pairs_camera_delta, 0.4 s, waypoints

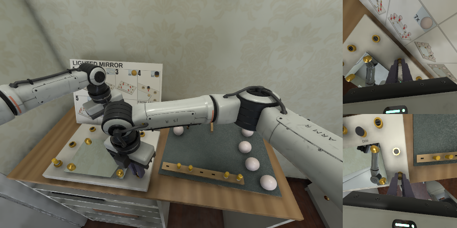R -111 196 483, 0 72 70, 92 28 -29, 13. L -243 63 620, 0 72 70, 69 -51 52, 12. Base. Head -11 44. Camera 1349, 0 -72 -69

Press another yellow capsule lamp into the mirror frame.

R: position x=+0 y=+8 z=+8 rotation rx=-0.2 ry=-0.4 rz=-0.3 grip=-13 | L: position x=+0 y=+13 z=+12 rotation rx=-0.4 ry=+0.0 rz=+0.0 grip=-12 | base forward=+0 left=+0 turn_left=+0.0
